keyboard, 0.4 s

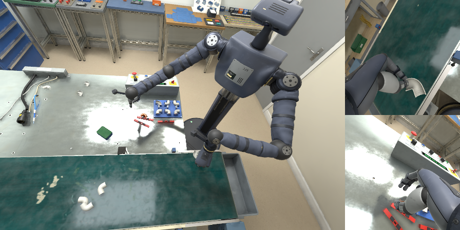R -189 855 645, -10 99 -13, 2 13 99, 34, tips 15 23 124, 23 71 126, 6 71 126, -10 40 66, -21 39 59. L 250 815 246, 10 97 20, 38 -22 90, 0, tips 15 -37 125, 17 -50 125, 7 -44 71, -10 -40 63, -22 -39 57. Base. Camera 1011, 11 83 55, 99 -13 0

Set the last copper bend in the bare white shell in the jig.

R> d49 f52 s5 e18 l4 x1
